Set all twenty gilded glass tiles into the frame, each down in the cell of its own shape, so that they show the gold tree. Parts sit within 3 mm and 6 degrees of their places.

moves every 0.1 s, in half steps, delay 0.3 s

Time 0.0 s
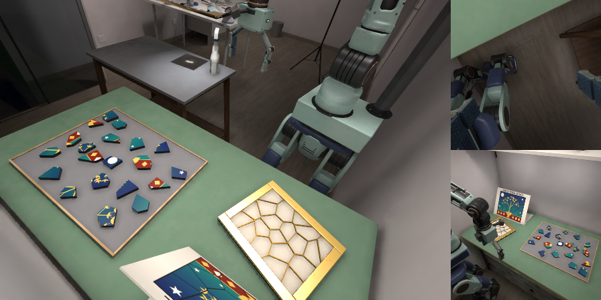C546 R531583443500600499428500570138e606474420

hold
B500499500
B501496501
B502492502
B504488504
B505484505
B506480506
B507477506
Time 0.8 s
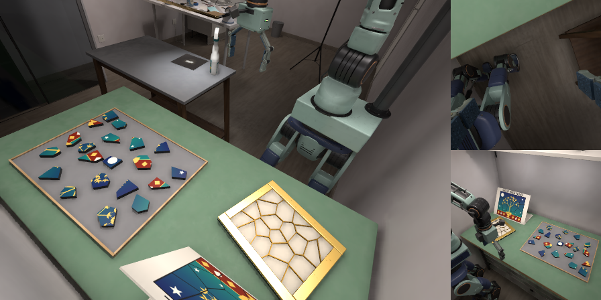C546 R530583443500600499428500570138e605474421

B507474507
B508471508
B509469509
B510467509
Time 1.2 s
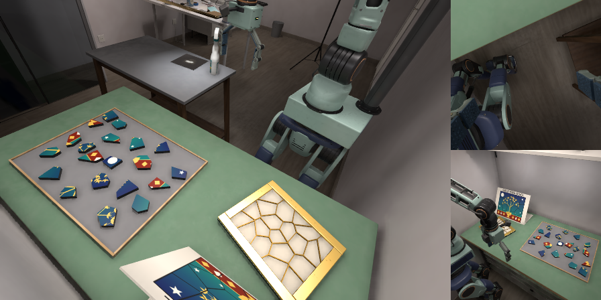C546 R522583445500600499427500568138e597474425

B511464510
B511463510
B511463511
B511462511
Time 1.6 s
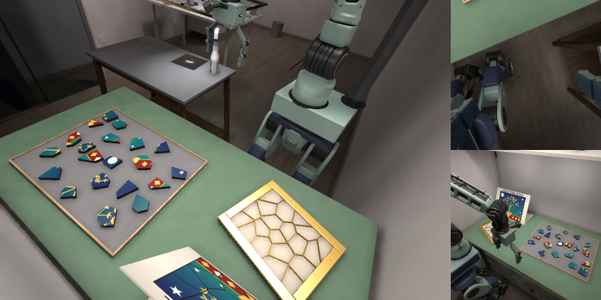C546 R508583450500600499425500566138e584474431

B511462511
B511462510
B511463510
B510465510
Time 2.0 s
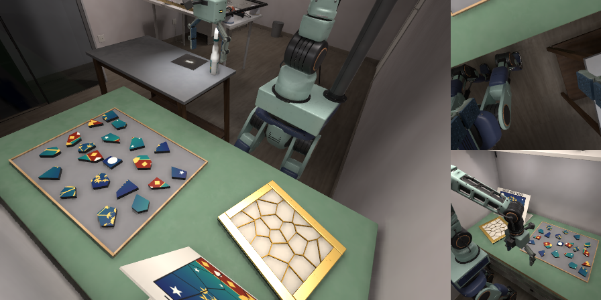C546 R492583454500600499423500564138e569474437

B510466510
B509468509
B509470509
B508474508
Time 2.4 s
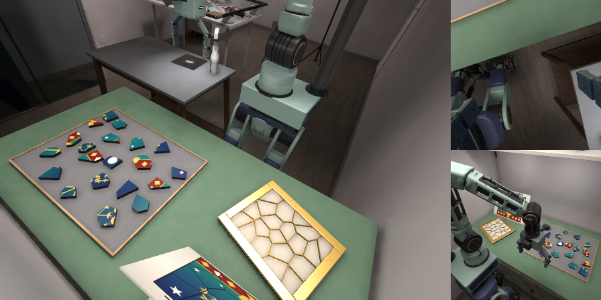C546 R478583457500600499421500562138e553474444

B507476507
B506479505
B505483504
B504487504
